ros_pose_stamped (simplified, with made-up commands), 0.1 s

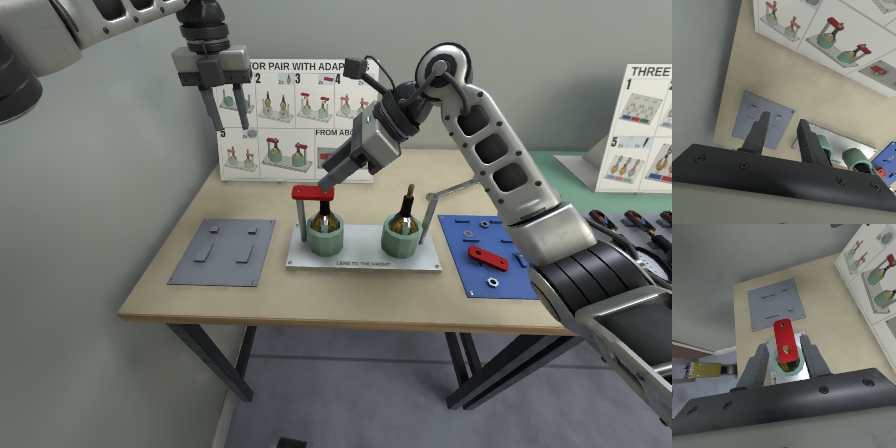R 487 78 180, -4 70 -71, 100 7 0, 44. L 586 284 212, 0 0 -100, 29 -96 0, 39. Base. Head 8 44. Camera 121 12 422, 71 10 -70, 14 -99 0
right_pose: {position: {x: 0.4867, y: 0.0778, z: 0.1802}, orientation: {x: -0.631, y: -0.675, z: -0.262, w: 0.278}}
right_gripper: {position: 0.0440}
left_pose: {position: {x: 0.5860, y: 0.2842, z: 0.2118}, orientation: {x: 0.989, y: 0.145, z: -0.001, w: 0.002}}
left_gripper: {position: 0.0388}
base: {forward: 0.0000, left: 0.0000, turn_left: 0.000}
head: {pan: 0.145, tilt: 0.769}

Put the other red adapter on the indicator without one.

right_pose: {position: {x: 0.4875, y: 0.0334, z: 0.1981}, orientation: {x: -0.656, y: -0.646, z: -0.275, w: 0.276}}
right_gripper: {position: 0.0500}
left_pose: {position: {x: 0.5860, y: 0.2840, z: 0.2118}, orientation: {x: 0.989, y: 0.145, z: -0.001, w: 0.001}}
base: {forward: -0.0001, left: 0.0000, turn_left: 0.000}
head: {pan: 0.142, tilt: 0.768}
